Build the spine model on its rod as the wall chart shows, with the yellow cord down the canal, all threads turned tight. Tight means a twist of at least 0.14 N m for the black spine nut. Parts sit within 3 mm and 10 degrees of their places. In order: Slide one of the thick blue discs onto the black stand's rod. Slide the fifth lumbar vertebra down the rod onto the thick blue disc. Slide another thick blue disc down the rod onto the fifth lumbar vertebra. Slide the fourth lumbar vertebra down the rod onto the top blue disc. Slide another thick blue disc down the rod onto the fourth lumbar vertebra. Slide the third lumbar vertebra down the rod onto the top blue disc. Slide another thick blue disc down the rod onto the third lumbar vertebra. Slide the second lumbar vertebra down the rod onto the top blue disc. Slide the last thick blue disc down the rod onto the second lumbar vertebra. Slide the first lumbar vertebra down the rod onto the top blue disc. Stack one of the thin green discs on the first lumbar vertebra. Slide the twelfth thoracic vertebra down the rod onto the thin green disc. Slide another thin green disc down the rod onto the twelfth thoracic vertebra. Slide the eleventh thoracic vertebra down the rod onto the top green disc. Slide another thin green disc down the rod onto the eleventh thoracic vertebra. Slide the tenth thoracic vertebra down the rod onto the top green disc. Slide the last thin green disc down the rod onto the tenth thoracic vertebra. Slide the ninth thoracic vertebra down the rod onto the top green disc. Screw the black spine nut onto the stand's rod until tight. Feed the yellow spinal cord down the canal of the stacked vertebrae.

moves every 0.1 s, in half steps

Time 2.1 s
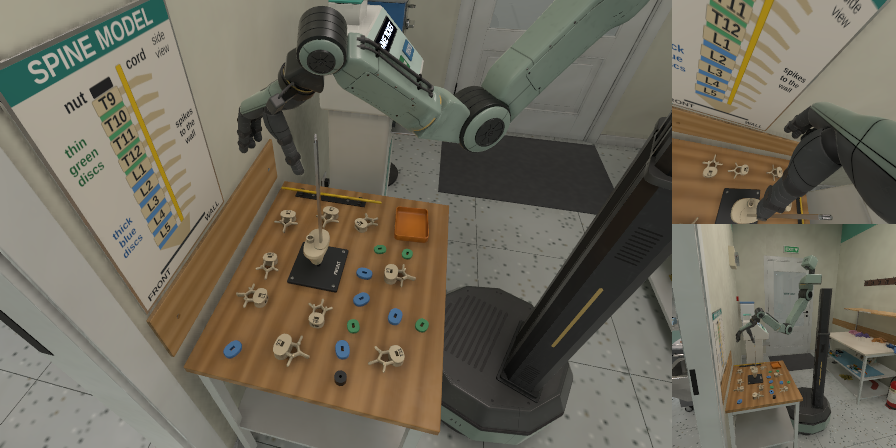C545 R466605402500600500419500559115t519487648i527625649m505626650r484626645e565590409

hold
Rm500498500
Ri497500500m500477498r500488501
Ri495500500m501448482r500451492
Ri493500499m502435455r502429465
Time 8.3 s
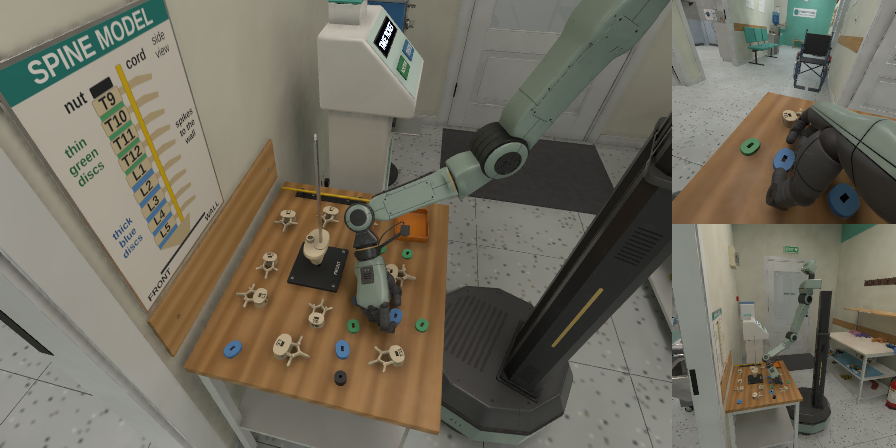C545 R535704371546587484472497404029t522523629i522590631m508553590r486548580e587616422

R499520501
R499516501
R500510500501500501500
hold
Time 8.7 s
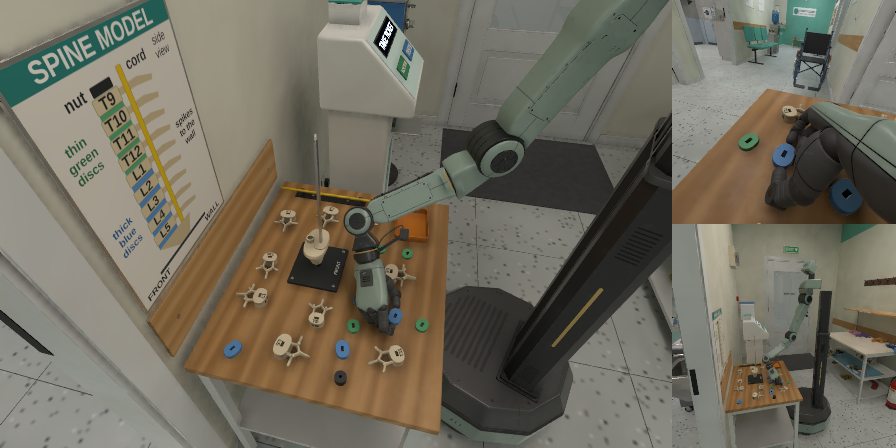C545 R534706371546587485472498404029t523523628i522590631m508553590r486548580e585615422

hold
R503502500
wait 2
Rt499501500i500499500
Rt499505500i500495500
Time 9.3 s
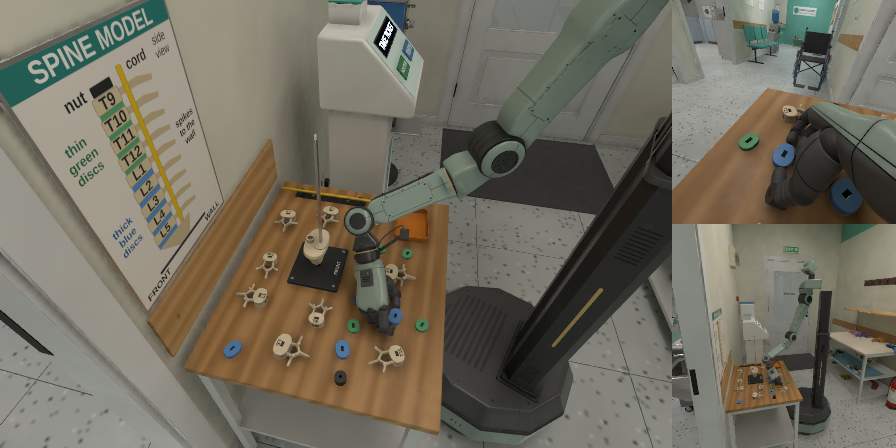C545 R534706371546588485472498404029t523523628i522590631m508553590r486548580e585615422

Rt500508500i501492500
Rt500505500i501495500
Rt499500500i500499499
Rt499502499i500498498m500500498r500500498
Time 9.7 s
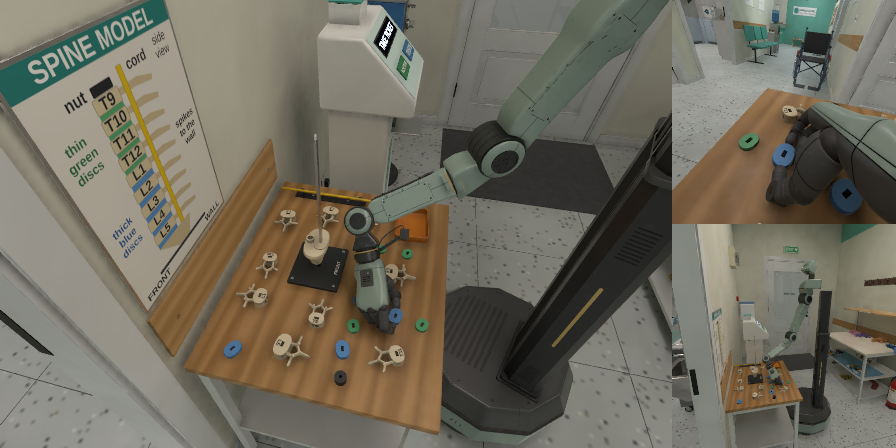C545 R534706371546588485472498404024t523526628i522586631m508553590r486548580e585615422

Ri500497498m500500496r500500496
R503500500t500503500i501496499
Rm500500496r500500496
Rm500500496r500500497
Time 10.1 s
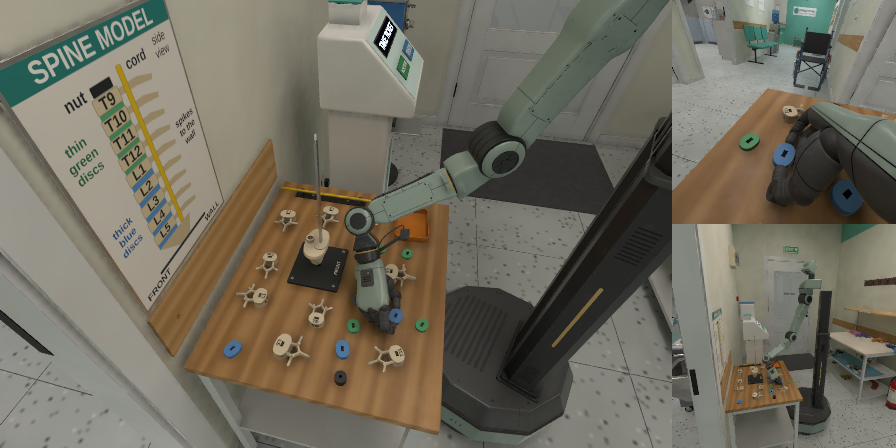C545 R535706371546588485472497404024t523526629i523586630m508553585r486548575e586615422

Rt500503499r500500497
Rt500501500i500497500m500500496r500501497
R500492500
R500482500m500500499r500501499
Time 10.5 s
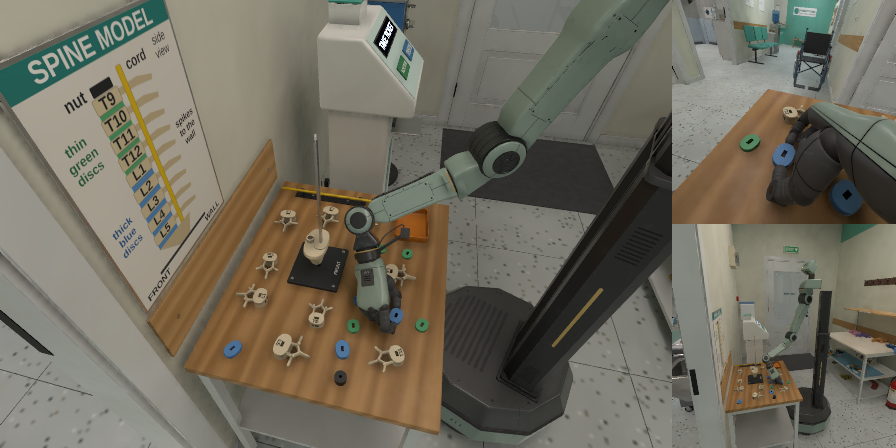C545 R535705371546587485473497404024t523526629i522586631m508553580r486549572e586616422

R500470500m500500501
R500462500
R500460500
R500464500
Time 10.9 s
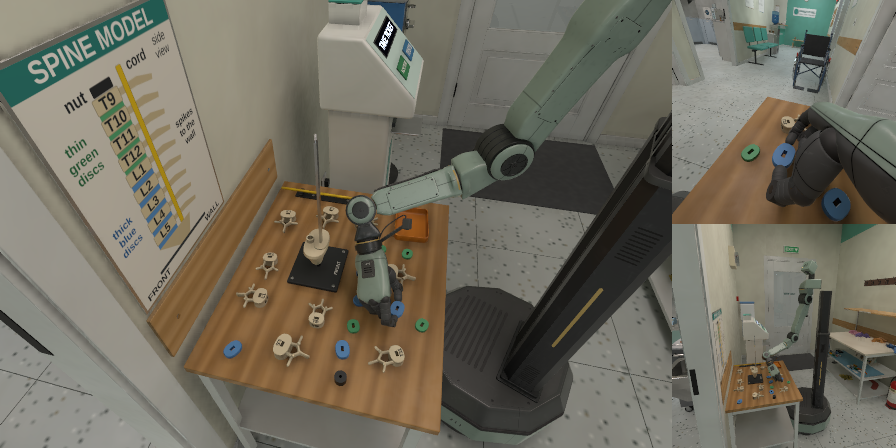C545 R535697371545588485472497404024t523526629i522586631m508553582r486550572e591618422

R501480499t500502499r500500501
R500494500
Rm500500499r500501500
hold
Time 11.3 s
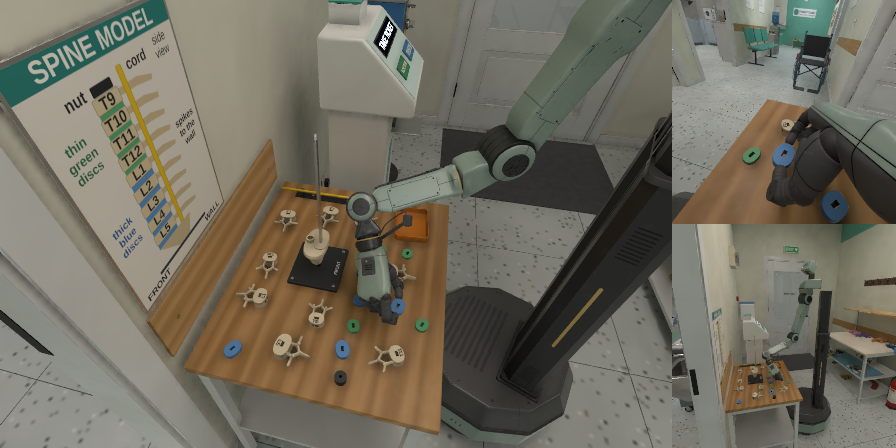C545 R535695371546588484472497404024t523526629i522586631m508553581r486550572e592618423

Rm501500500 B499500500
Rm500500501r500499501 B492500500
B479500500
B466500499
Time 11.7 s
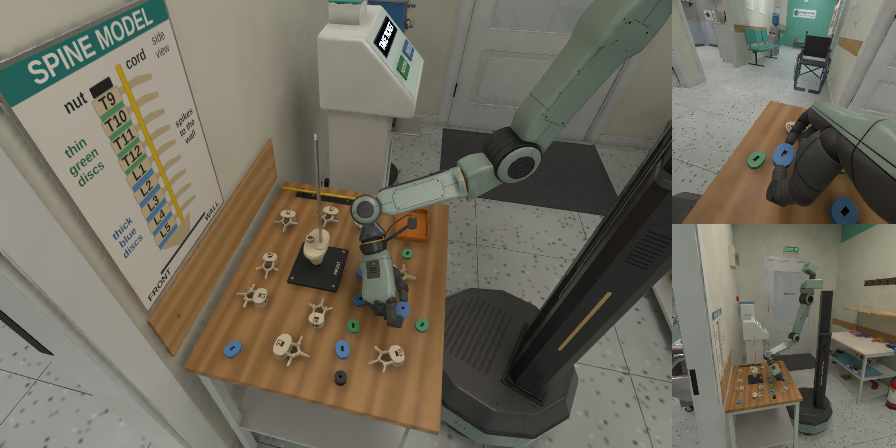C545 R539696368546587484472497404024t523526629i522586631m508553582r486549573e595618420

B458500499
B456500499
B460500500
B471500500
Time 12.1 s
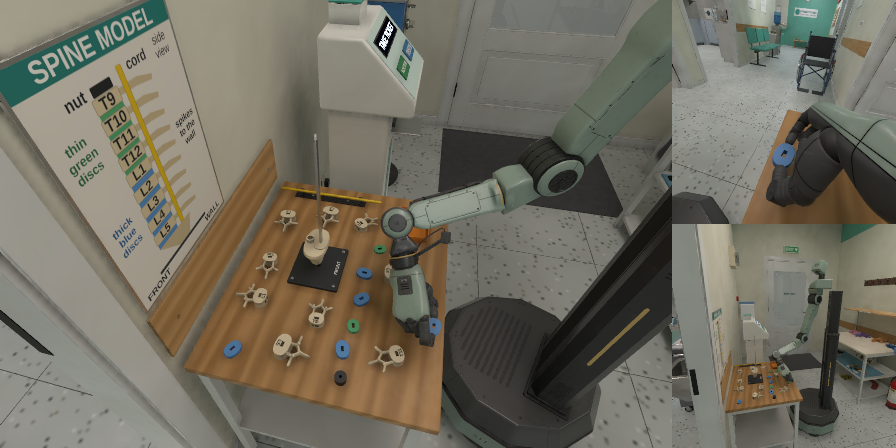C545 R555695357546588485472497404024t523526629i522586631m508553582r486549573e611618409

B486500500
hold
hold
R499500501
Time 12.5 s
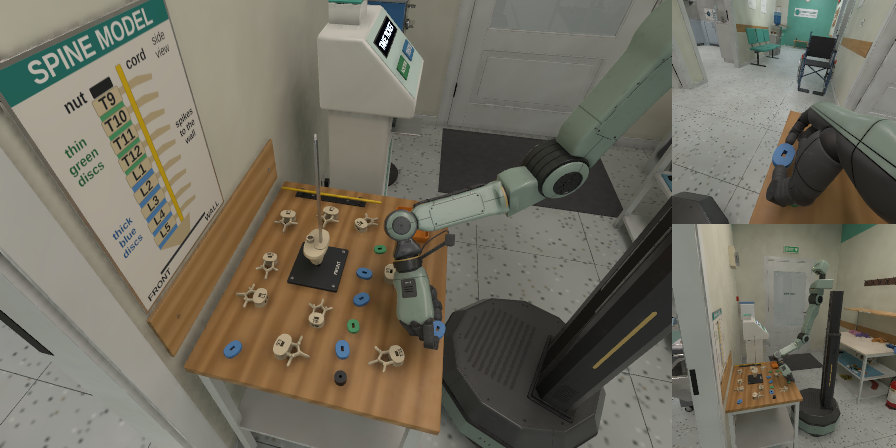C545 R556695356546587484472497404024t523526629i522586631m508553582r486549573e613618407

hold
hold
hold
hold
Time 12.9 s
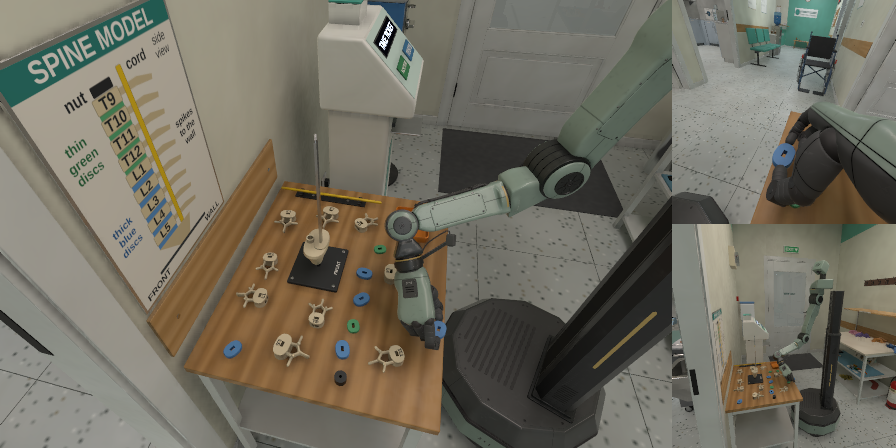C545 R556695356546587484472497404024t523526629i522586631m508553582r486549573e614618407

R491490508500510500500
R483476514501520501500
R477468519501530501500
R474464522501536501500
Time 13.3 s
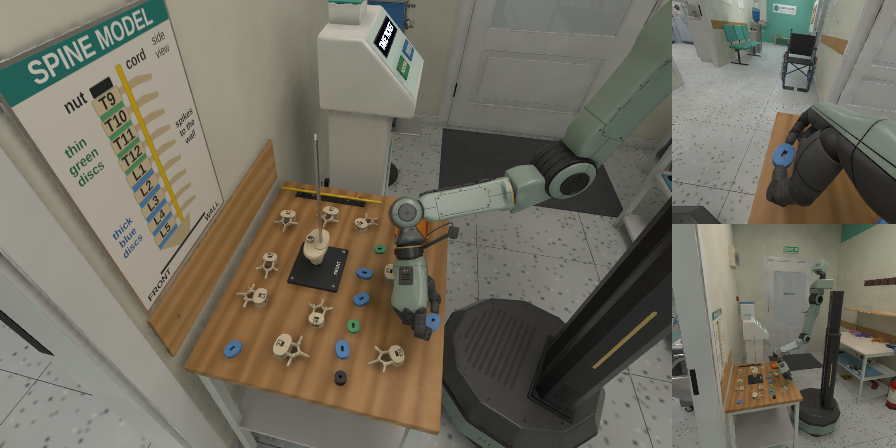C545 R552690359542588477455498411024t523526629i522586631m508553582r486549573e619620409

R471460525501536501500
R471460525503536500500
R471460525503538500500
R471460525503538500500t500502499r500501499
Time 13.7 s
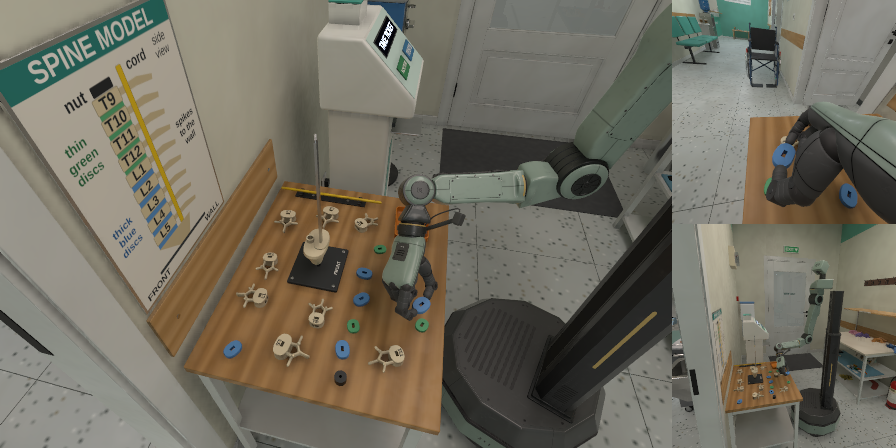C545 R545680364533589468431499427024t523526629i522586631m508553582r486549573e628623411

R471460525503538500500t500503499m500500499r500501498
R473460526501536501500i501496498m500500498
R474460525501536501500m500501497r500500498
R473458523503538500500
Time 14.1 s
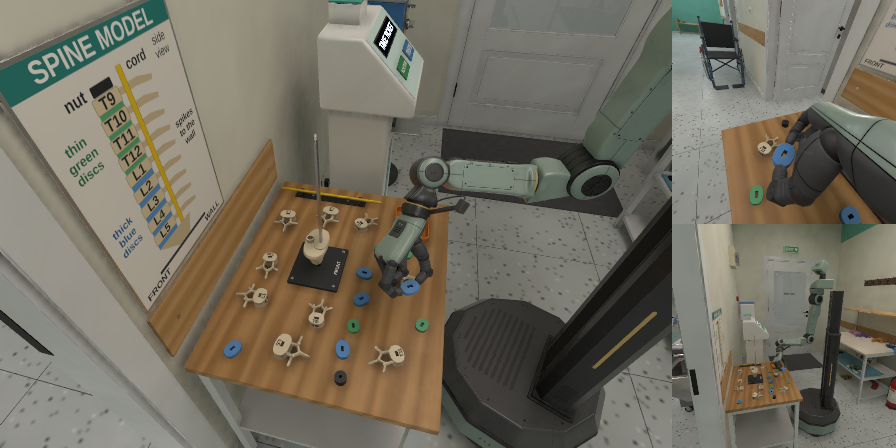C545 R538671370522589461413500450024t523527629i523585630m508553579r486550571e634624412

R474458525503538500500i500496499r500501498
R474458525503536500500
R475460526501536499500
R475460526500538500500
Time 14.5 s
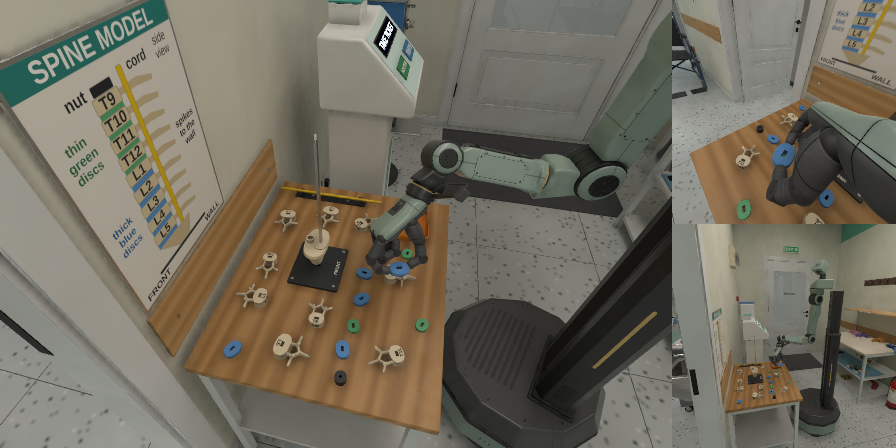C545 R531662376511590457403501477024t523527629i522586630m508554579r486551569e638624412

R474460525501538501500
R474460525503538500500
R475460526501536499500
R477460525500536500500
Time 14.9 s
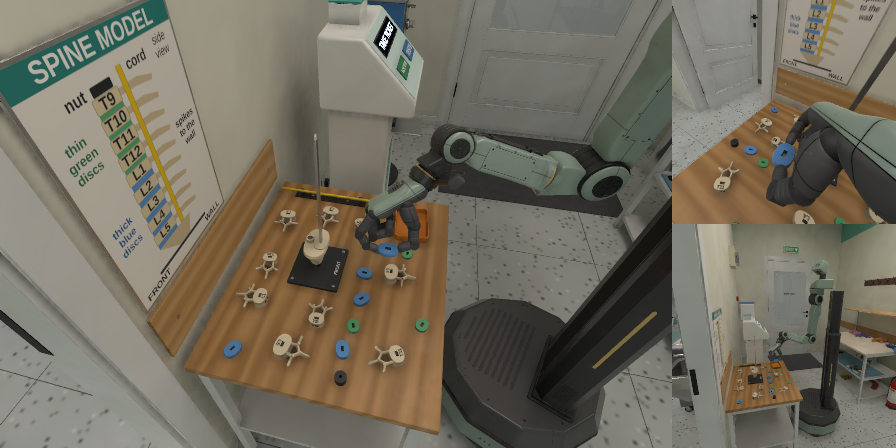C545 R525653382498590456400501507024t523527629i522586630m508554579r486551569e640624412

R477460525501538501500
R477460525501538501500
R477460525500538500500
R477462525500536500500
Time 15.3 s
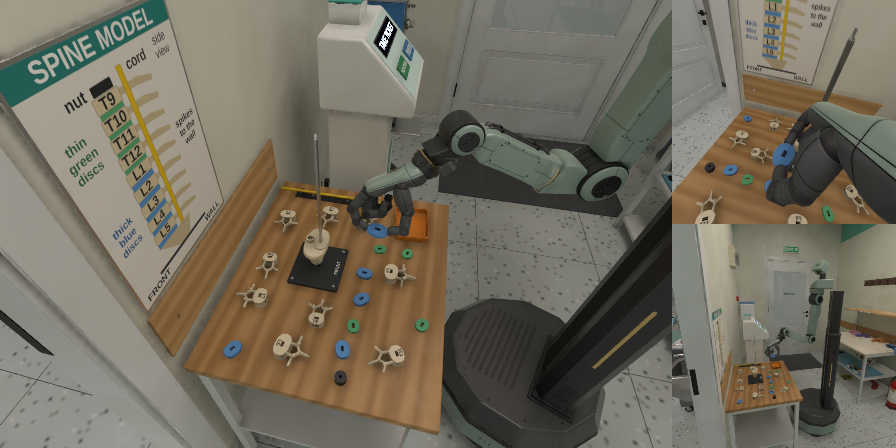C545 R519644388485590458407501536024t523527629i522586630m508554579r486551569e638624411

R477462525500536500500
R477462525500538500500
R478462524501538501500
R480462522501538501500
